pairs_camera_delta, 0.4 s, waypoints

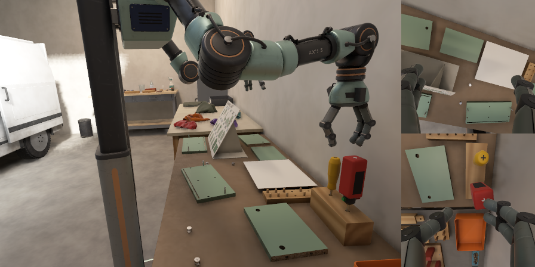R 366 16 593, 7 96 25, 99 -9 6, 45, tips 0 -31 145, 12 31 147, -12 31 147. L 275 -231 1168, 27 94 22, 26 15 -95, 126, tips 0 75 145, 12 -74 147, -12 -74 147. Base. Camera 458, -4 -97 -25

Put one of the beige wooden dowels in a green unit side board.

R: position x=-13 y=-1 z=-1 rotation rx=+0.2 ry=-0.2 rz=+0.2 grip=-25 thumb thumb_x=+0 thumb_y=+10 thumb_z=-1 index index_x=+0 index_y=-10 index_z=-1 middle middle_x=+0 middle_y=-10 middle_z=-1 | L: position x=+1 y=+0 z=+0 | base forward=+0 left=+0 turn_left=+0.0
